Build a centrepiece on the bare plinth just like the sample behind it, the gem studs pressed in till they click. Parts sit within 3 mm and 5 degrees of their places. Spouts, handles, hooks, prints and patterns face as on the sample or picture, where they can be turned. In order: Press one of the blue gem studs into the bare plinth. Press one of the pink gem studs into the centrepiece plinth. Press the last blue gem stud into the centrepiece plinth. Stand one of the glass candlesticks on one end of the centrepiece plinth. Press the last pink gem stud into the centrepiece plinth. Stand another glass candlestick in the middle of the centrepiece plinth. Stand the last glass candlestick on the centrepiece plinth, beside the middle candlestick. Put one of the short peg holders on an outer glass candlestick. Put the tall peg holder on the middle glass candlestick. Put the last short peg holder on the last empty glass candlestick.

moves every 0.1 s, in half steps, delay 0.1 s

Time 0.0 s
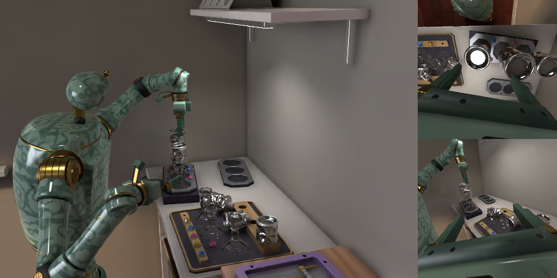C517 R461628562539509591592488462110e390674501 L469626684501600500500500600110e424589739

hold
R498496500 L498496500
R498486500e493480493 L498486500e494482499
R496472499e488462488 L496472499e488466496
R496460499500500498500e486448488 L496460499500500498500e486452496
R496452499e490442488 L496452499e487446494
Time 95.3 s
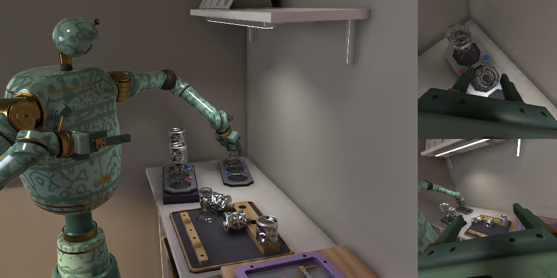C517 R439582525575509566566489426110e338617497 L528669741537583542576500435060e451581735

hold
L500480500
L499458497
L496436488500504500500
L493430472499510502500
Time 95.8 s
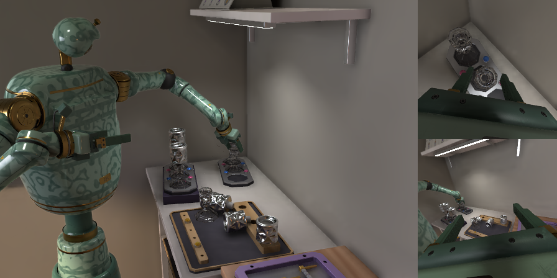C517 R439582525575509566566489426110e338617497 L527663740537583542576500434060e448579737

L485444442499520502500
L477470414499530502500
L474488400502536501500
L471496394500538500500
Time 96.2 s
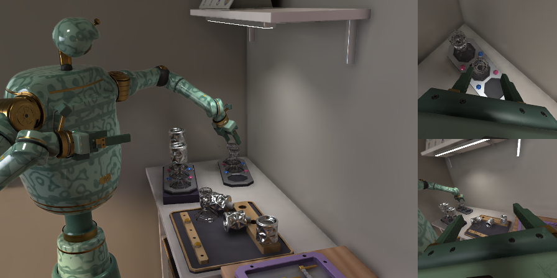C517 R439582525575509566566489426110e338617497 L524653727543583535564500423060e443577740

L472498393499538502500
L470498394499538502503
L470498394499538502500
L470498392497538501500
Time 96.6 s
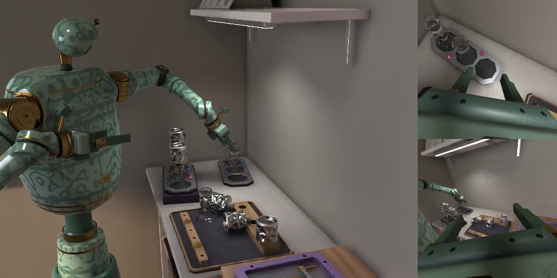C517 R439582525575509566566489426110e338617497 L518653705550583523541501409063e445577739

L470498392497538501500
L470498394499538502500
L470498394499538502500
L470498394499536502500
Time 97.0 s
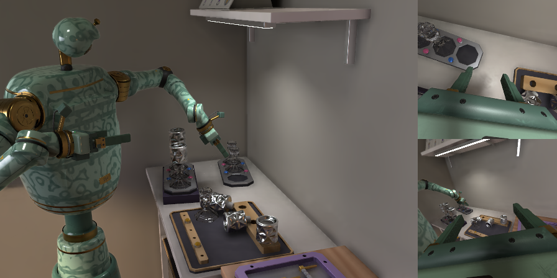C517 R439582525575509566566489426110e338617497 L512652682554584509514501401063e450579736

L470498394499536502500e547506468
L468498393499538502503
L470494394497538501500
L465498394499538502500
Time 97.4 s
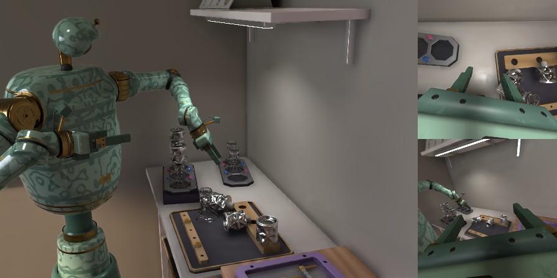C517 R439582525575509566566489426110e338617497 L505652660554584494488501401066e460581728

L468498393499538502500
L468498393499538502500
L467500395497538501500
L467506401497534501500e545510438
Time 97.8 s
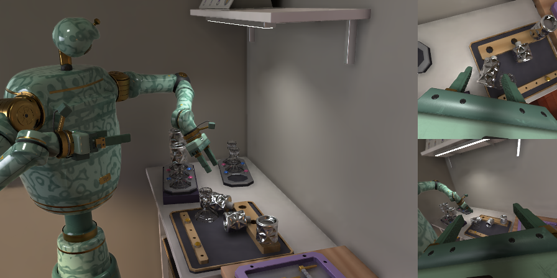C517 R439582525575509566566489426110e338617497 L499652638549585480461501408066e470584717

L475526427497526501500
L487544459500516500500
L495544485
L496532499
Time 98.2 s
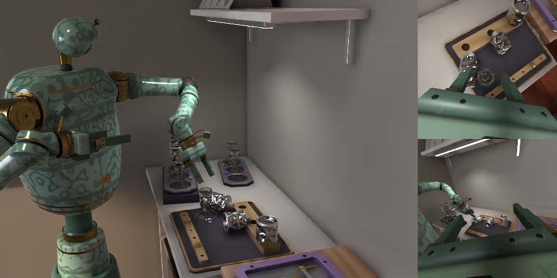C517 R439582525575509566566489426110e338617497 L495657625545585472447500415066e475587709

L497518501
hold
hold
hold
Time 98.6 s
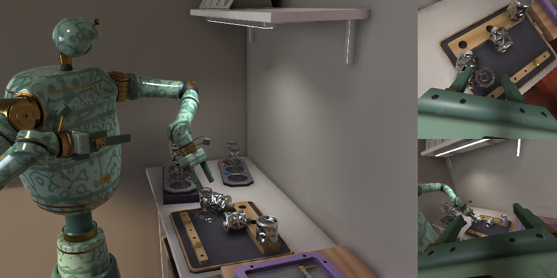C517 R439582525575509566566489426110e338617497 L494661625545585472447500415066e475589708

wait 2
L499516502
L501532503500502500500
L501540503
L502534501
